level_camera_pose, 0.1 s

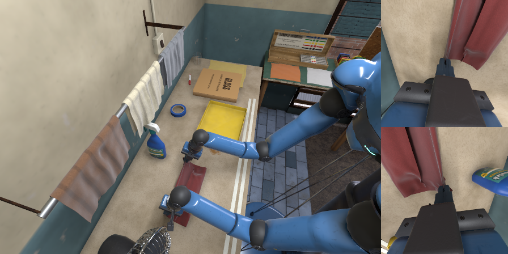R -30 926 589, -31 95 9, -91 -32 25, 3. L -113 925 316, -31 95 9, 91 32 -27, 3. Base. Camera 1845, -1 75 66, 100 1 0
R492731397469595509409468525003 L472731329469595509591532473003 B500500500

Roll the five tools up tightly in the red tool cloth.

R496729397462592512412460526006 L475729328462592511588540474005
